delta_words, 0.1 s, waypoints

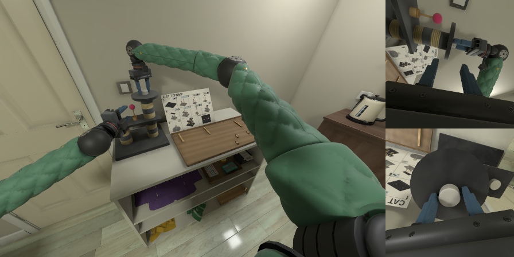R -289 254 762, 0 100 0, -61 0 -80, 48. L -306 280 530, 6 0 100, 0 -100 0, 44. Base. Head -22 34. Camera 1468, 0 57 82, 100 -1 0

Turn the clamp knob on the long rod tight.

R away 1 cw 1 close 45 L right 0 tipleft 1 B500500500 E501500
